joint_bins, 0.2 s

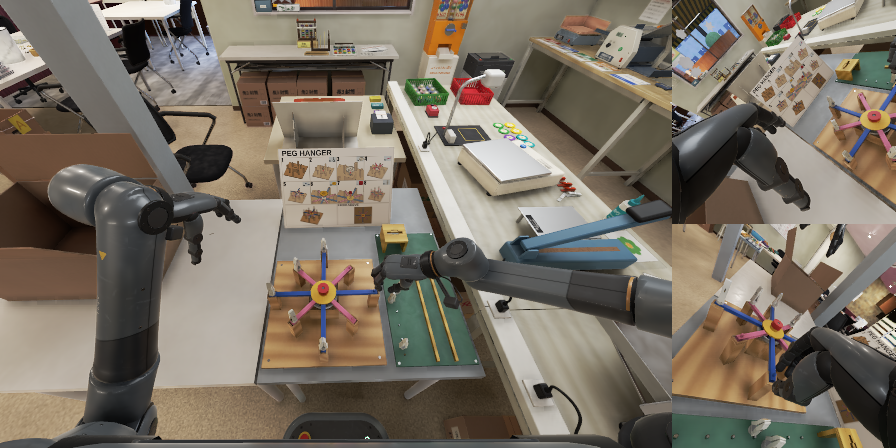R joints 41 73 -81 101 -44 22 94, 448 -136 137, 4 17 -98, 30 94 17, 13, tips 17 32 124, 25 62 124, 6 62 124, -13 40 67. L joints 6 19 4 140 31 -107 2, 459 253 342, -1 1 -100, -94 34 1, 96, tips 17 13 122, 29 -106 123, 6 -107 125, -18 -107 121. Torso joints 747. Base. Head 0 49. Camera 128 -1 756, 66 0 -75, 0 -100 0

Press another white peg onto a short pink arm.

143 136 96 142 127 62 176 37 128 128 128 128 128 128 128 128 128 128 128 128 128 128 128 128 128 128 128 255 128 128 128 128 128 128 128 128 128 128 128 128 128 128 128 128 128 128
